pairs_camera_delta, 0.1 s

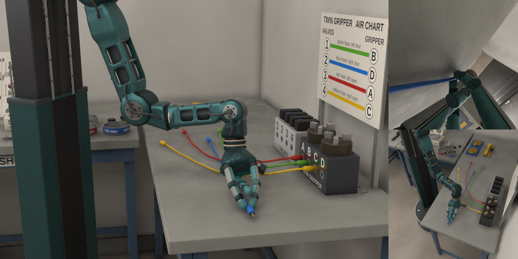R 129 179 1246, 15 79 -59, 10 -61 -79, 21, tips 0 35 135, 9 5 158, -9 5 158. Base. Camera 526, -1 -96 -27

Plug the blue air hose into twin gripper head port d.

position x=+0 y=-14 z=-3 rotation rx=-0.3 ry=-9.6 rz=-2.7 grip=-15 thumb thumb_x=+0 thumb_y=+0 thumb_z=+0 index index_x=-12 index_y=-8 index_z=-6 middle middle_x=+12 middle_y=-8 middle_z=-7
